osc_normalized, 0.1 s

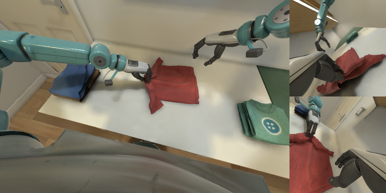R 570 -160 152, 5 7 -100, 57 82 8, 41, tips 15 19 124, 21 75 125, 4 75 125. L 467 64 71, 11 -35 -93, -29 88 -37, 0, tips 14 -39 125, 22 -51 126, 4 -49 126. Base. Head 12 62. Camera 179 13 452, 46 10 -88, 21 -98 0

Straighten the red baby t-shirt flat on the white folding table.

[0.000, 0.000, 0.000, 0.000, 0.000, 0.000, 0.15, 0.000, 0.000, 0.000, 0.000, 0.000, 0.000, 0.000, 0.000, 0.000, -0.002, 0.044, -0.022, -0.022, -0.008, 0.001, 1.00, 0.000, 0.000, 0.000, 0.000, 0.000, 0.000, 0.000, 0.000, 0.000, 0.000, 0.000, 0.000, 0.000, 0.000]
